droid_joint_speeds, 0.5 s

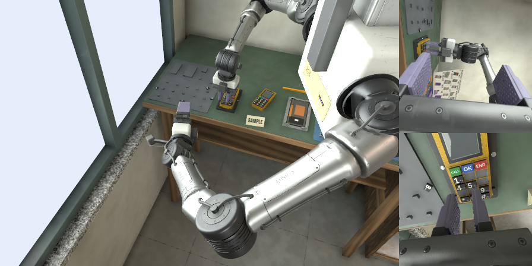R joints 31 73 -73 130 50 -71 -4, 283 -331 914, 0 0 -100, -91 42 0, 22. L joints 67 25 -105 93 20 31 132, 445 -81 1045, -12 -99 0, 0 0 100, 94. Torso joints 468. Base. Camera 433 661 1787, -3 -67 -74, -100 4 1

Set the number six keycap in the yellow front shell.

[0.22, -0.29, 0.23, -0.64, 0.36, -0.14, 0.21, 0.76, 0.00, 0.00, 0.00, 0.00, 0.00, 0.00, 0.00, 0.00, 0.000, 0.000, 0.000, 0.000]
